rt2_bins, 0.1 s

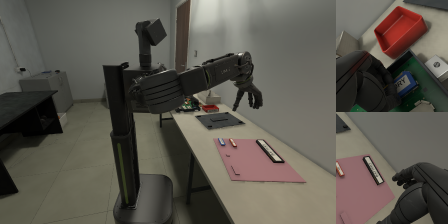R 490 -265 340, 0 0 -100, 90 44 0, 81, tips 13 -10 103, 18 89 104, 3 90 105, -11 90 102, -24 88 86. L 416 518 17, 3 0 -100, -97 -25 -3, 0, tips 15 -34 87, 16 -47 88, 5 -37 60, -8 -34 54, -17 -33 48. Base. Camera 201 -850 572, -3 91 -41, 100 4 1

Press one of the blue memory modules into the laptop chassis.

0 128 128 128 128 128 128 0 128 128 128 128 128 128 128 128 128 128 128 128 128 128 128 129 129 130 128 128 128 255 128 130 129 128 127 129 128 128 127 128 128 128 128 128 128 128 128 128
